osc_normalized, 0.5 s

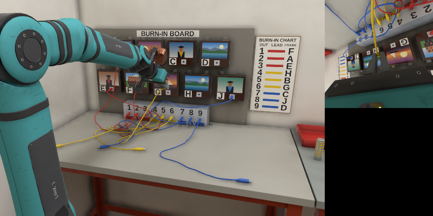R 717 18 1007, 78 -13 -62, 16 99 0, 10. Camera -325 -465 1277, 86 41 -30, 43 -90 -1

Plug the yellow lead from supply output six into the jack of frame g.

[0.322, 0.153, -0.155, -0.002, -0.042, 0.319, 0.99]
